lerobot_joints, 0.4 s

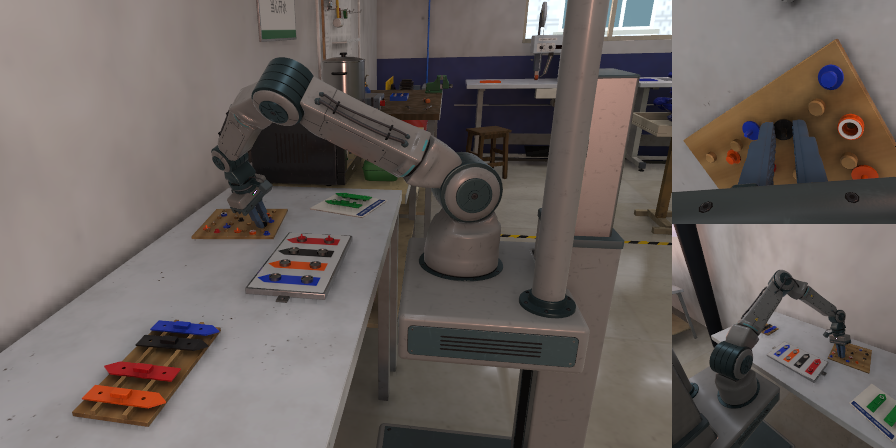R joints -13 57 -49 89 20 48 -9, 570 -264 28, -15 -39 -91, 38 83 -42, 14. Torso joints 486. Base. Camera 127 945 499, 18 -92 -36, -98 -18 -3
{"j1.pos": -12.8, "j2.pos": 57.4, "j3.pos": -49.2, "j4.pos": 89.3, "j5.pos": 20.3, "j6.pos": 48.0, "j7.pos": -9.5, "grip.pos": 13, "t1.pos": 486.0, "forward.pos": 0.0, "left.pos": 0.0, "turn_left.pos": 0.0}

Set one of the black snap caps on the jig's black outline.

{"j1.pos": -12.8, "j2.pos": 57.3, "j3.pos": -49.2, "j4.pos": 89.3, "j5.pos": 20.3, "j6.pos": 48.1, "j7.pos": -9.5, "grip.pos": 0, "t1.pos": 486.0, "forward.pos": 0.0, "left.pos": 0.0, "turn_left.pos": 0.0}
